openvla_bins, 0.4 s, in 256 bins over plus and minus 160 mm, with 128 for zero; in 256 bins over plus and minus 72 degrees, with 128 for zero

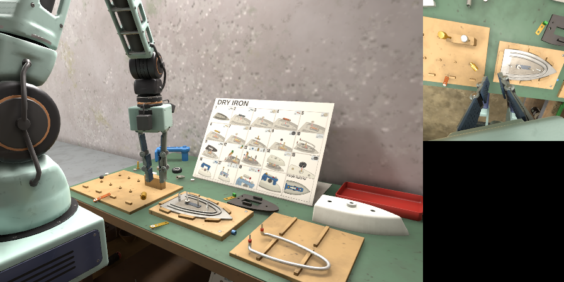R -149 87 795, 4 97 23, 97 2 -23, 27. Base. Camera 1204, -2 -97 -23

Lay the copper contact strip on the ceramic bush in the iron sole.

47 124 148 131 173 138 50 128 128 128
